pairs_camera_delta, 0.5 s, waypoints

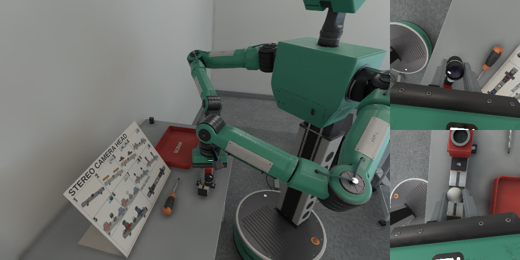R 81 85 1046, 1 99 11, -100 1 0, 28. L 48 172 774, 0 84 54, -100 1 -1, 30. Base. Camera 744, -1 -84 -54

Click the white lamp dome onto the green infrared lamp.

R: position x=+0 y=+7 z=+5 rotation rx=+0.0 ry=+0.0 rz=+0.0 grip=-10 | L: position x=+0 y=-1 z=+0 grip=-10 | base forward=+0 left=+0 turn_left=+0.0
